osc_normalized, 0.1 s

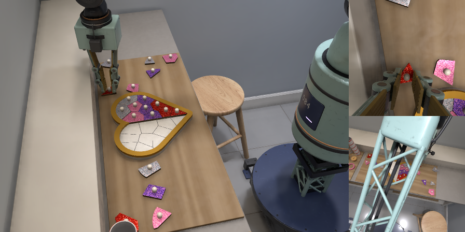R 796 -194 44, 0 0 -100, -96 28 0, 24. Base. Camera 772 752 783, -15 -70 -70, -98 22 -1

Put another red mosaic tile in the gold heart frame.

[0.000, 0.000, 0.000, 0.000, 0.000, 0.000, 1.00, 0.000, 0.000, 0.000]
